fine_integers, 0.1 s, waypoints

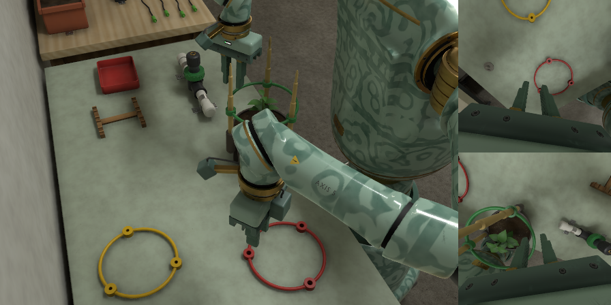R 393 -83 199, 1 1 -100, 72 -69 1, 24. L 425 311 174, -1 0 -100, -65 -76 1, 24. Base. Camera 546 719 793, -12 -69 -71, -98 18 0
39262,-8323,19908,-28870,-12368,-241,2377,42523,31084,17423,29434,-10838,-60,2420,0,0,0

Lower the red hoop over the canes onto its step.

39531,-13693,23489,-28901,-12465,-234,2377,40514,31799,10685,29520,-10754,-60,2420,-9,-12,0
